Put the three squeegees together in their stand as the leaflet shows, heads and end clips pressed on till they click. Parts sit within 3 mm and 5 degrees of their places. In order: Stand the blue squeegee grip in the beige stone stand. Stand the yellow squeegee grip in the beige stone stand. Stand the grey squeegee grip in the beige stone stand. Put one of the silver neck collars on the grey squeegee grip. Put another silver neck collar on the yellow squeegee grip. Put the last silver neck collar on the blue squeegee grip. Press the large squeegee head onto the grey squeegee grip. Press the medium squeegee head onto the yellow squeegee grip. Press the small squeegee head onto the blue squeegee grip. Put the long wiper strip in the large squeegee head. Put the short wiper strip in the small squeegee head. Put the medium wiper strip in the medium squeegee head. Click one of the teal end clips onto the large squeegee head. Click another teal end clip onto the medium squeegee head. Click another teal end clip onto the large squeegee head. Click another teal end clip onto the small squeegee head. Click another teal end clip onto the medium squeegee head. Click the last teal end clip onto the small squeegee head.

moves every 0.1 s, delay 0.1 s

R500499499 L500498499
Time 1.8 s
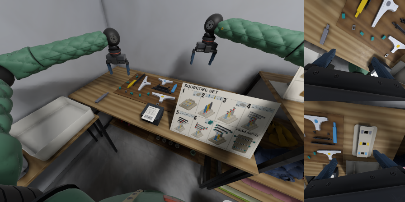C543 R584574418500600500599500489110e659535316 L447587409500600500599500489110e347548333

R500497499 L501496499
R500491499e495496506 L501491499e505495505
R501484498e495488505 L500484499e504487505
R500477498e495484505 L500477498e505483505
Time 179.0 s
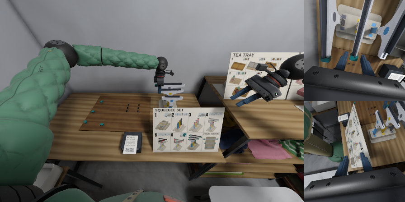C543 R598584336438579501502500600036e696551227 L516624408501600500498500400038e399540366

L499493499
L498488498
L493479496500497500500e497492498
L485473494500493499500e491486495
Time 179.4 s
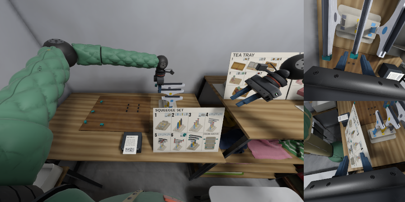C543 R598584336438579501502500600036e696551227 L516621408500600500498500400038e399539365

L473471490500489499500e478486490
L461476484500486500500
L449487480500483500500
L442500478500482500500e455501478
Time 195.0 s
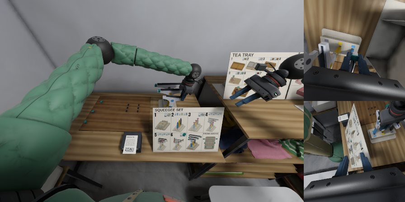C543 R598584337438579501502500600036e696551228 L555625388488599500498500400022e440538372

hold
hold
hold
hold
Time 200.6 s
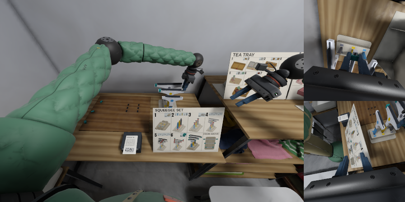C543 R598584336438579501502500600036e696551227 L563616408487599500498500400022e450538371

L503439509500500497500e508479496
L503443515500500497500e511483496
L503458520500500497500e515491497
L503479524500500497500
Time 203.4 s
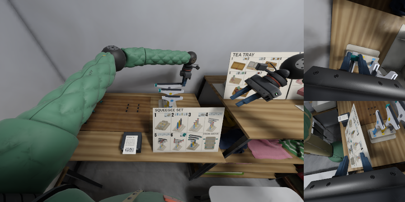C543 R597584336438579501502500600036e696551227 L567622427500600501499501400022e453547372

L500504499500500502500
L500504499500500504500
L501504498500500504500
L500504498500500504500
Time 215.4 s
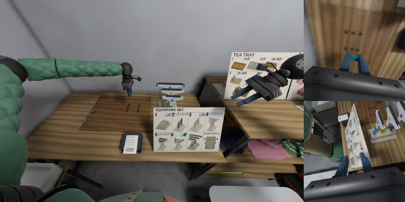C543 R599584336438579501502500600036e697551227 L461631407498600500486500401022e354548342

L558478482500496500500e540492528
L558479481500496500500e542492527
L558480481500497500500e544492526
L559480482500497500500e548493526
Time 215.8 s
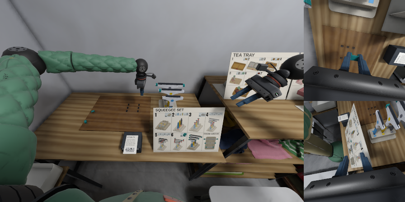C543 R599584336438579501502500600036e697551227 L487622399497600501491500400022e370543352

L559481482500497500500e552492525
L557485482500497500500e550493522
L551490484500497500500e548497519
L542496486e540501515
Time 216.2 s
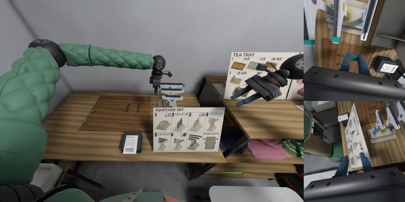C543 R598584336438579501502500600036e696551227 L511615392497600500496500400022e389538362

L530502490500498499500
L516505494
L506504496
L501502498
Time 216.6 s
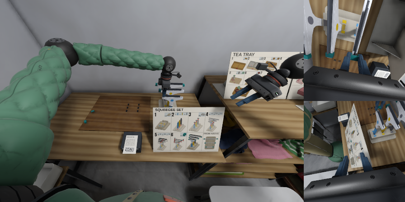C543 R598584336438579501502500600036e696551227 L523616388497600500498500400022e401538366

hold
L499499499
L499499499
hold
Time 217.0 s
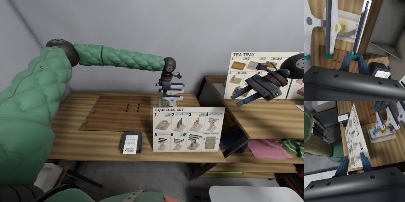C543 R598584336438579501502500600036e696551227 L523617388497600500498500400022e402539366

hold
hold
L497499499
hold
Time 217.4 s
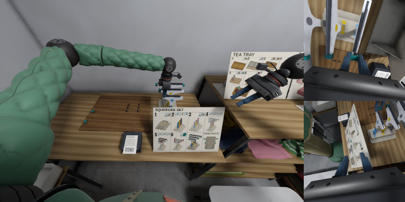C543 R598584336438579501502500600036e696551227 L523617388497600500498500400022e402539366

hold
hold
hold
hold
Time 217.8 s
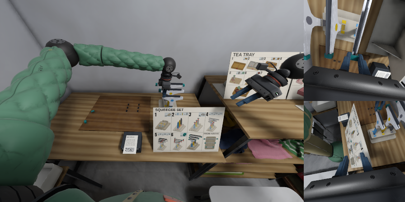C543 R598584336438579501502500600036e696551227 L523617388497600500498500400022e401539366

hold
hold
hold
L499499499
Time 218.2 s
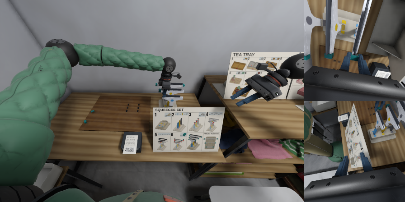C543 R598584336438579501502500600036e696551227 L523617388497600500498500400022e401539366

L499502499
L499504499
L499504499
L499504499
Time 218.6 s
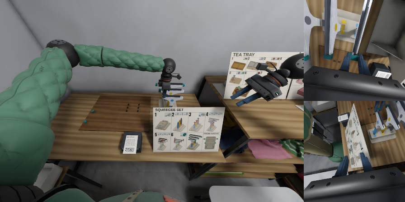C543 R598584336438579501502500600036e696551227 L523619388497600500498500400022e401540366

L499504499
L499504499
L498504499
L498504499
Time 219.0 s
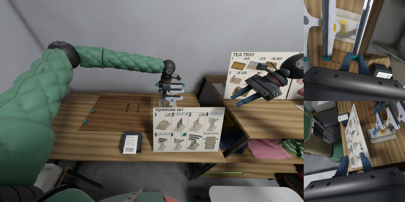C543 R598584336438579501502500600036e696551227 L523621388497600500498500400022e402541367

L498503499500500498500
L497503499500500496500
L496503499500500495500
L496503499500500495500
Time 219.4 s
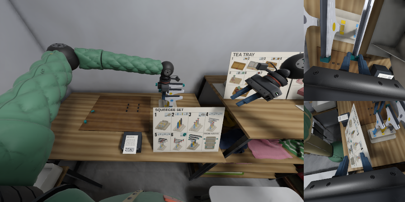C543 R598584336438579501502500600036e696551227 L522623388501600500498500400022e399543366

L497503499500500495500
L498504499500500495500e495507499
L498504499500500496500
L498505499500500497500
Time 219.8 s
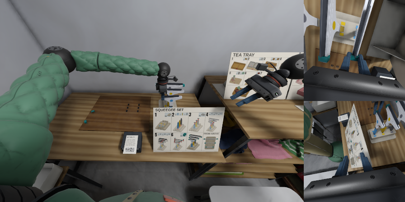C543 R598584336438579501502500600036e696551227 L521625389508600500498500400022e395546365

L499506499500500498500
L500506499500500498500
L500506499
L500507499
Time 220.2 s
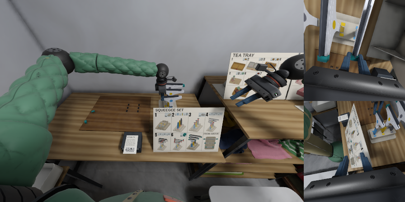C543 R598585337438579501502500600036e697551227 L521625389510599500498500400022e393547365

L501508499500500499500
L501499499
hold
L500500499
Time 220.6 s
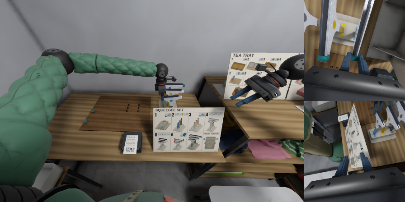C543 R598585337438579501502500600036e697551227 L521625389511599500498500400022e393548364

hold
hold
hold
hold
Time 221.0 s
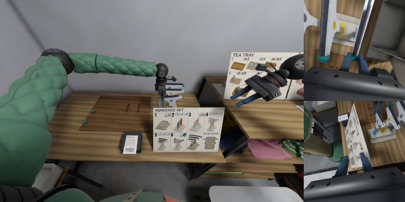C543 R598584336438579501502500600036e696551227 L521625389511599500498500400022e392548364

L502498499500501502500
L503497499500501505500
L504496499500500506500
L503496499500500506500
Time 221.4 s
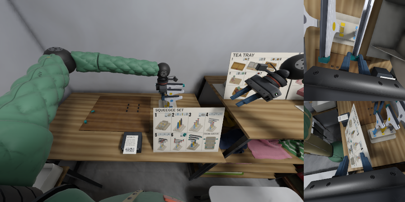C543 R598584336438579501502500600036e696551227 L522624389507600500498500400022e395547365

L502497498500500505500
L500497499500500504500
L499498499
hold
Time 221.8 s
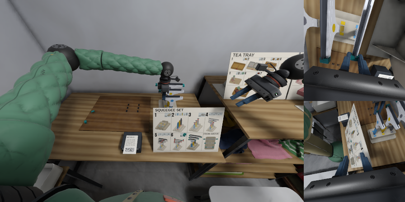C543 R598584336438579501502500600036e696551227 L523623389501600500498500400022e399544366

hold
L499499499500500500516
hold
hold
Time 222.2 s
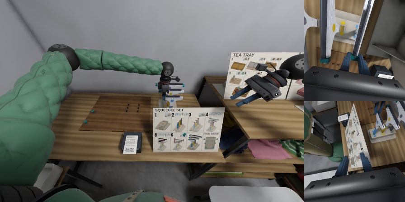C543 R598584336438579501502500600036e696551227 L523623388501600500498500400022e400544366

hold
hold
hold
L498496499
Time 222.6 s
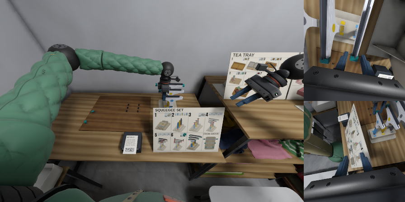C543 R598584336438579501502500600036e696551227 L523624388500600500498500400038e400544366

L498493499
L493489499500502500500
L485487500500503500500
L472488501501505500500e481496493
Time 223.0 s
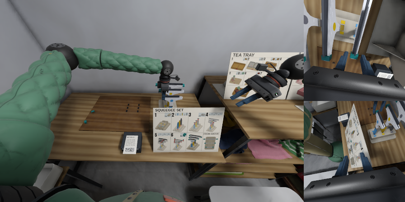C543 R598584336438579501502500600036e696551227 L521621388500600500496500400038e399543366

L458492502501508500500e469497488
L447499503500510500500e459501483
L441506503499511500500e455509480
L438511503500512500500e454510477
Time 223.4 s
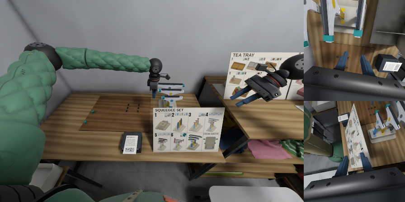C543 R598584336438579501502500600036e696551227 L503619390500600500484500401038e384541360

L438513504500513500500e455509475
L437515504500513501500e458511474
L438514503500512501500e459510472
L438515503500512500500e460511470
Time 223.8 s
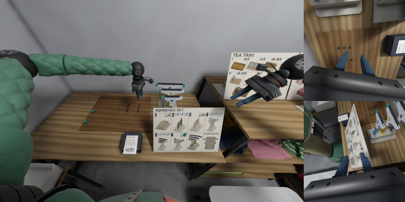C543 R599584336438579501502500600036e697551227 L477625392500600500465500406038e363544348

L439515503500512500500e462511469
L438516503500512500500e467510470
L437517504500512500500e469510469
L438516504500512500500e471509469
